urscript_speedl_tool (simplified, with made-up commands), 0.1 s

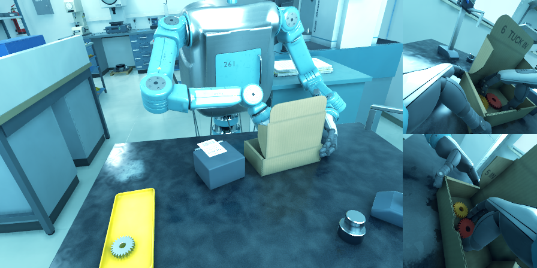R 225 460 663, 0 100 0, 85 0 -52, 60, tips 15 9 124, 22 83 125, 4 84 125. L 318 435 687, -87 40 -27, -30 0 95, 96, tips 15 21 118, 21 -116 118, 4 -114 121. Base. Camera 477, -4 48 88, 100 8 0

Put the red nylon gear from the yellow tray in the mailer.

right: speedl(in_tool([0.000, 0.000, 0.000, 0.00, 0.00, 0.00]), a=5)
right: rq_move(70)
right: set_thumb([0.000, 0.000, 0.000])
right: set_index([-0.002, 0.011, 0.001])
right: set_middle([0.000, 0.000, 0.000])
left: speedl(in_tool([0.000, 0.000, 0.000, 0.00, 0.00, 0.00]), a=5)
left: rq_move(0)
left: set_thumb([0.000, 0.000, 0.000])
left: set_index([0.000, 0.000, 0.000])
left: set_middle([0.000, 0.000, 0.000])
set_base([0.000, 0.000, 0.00])
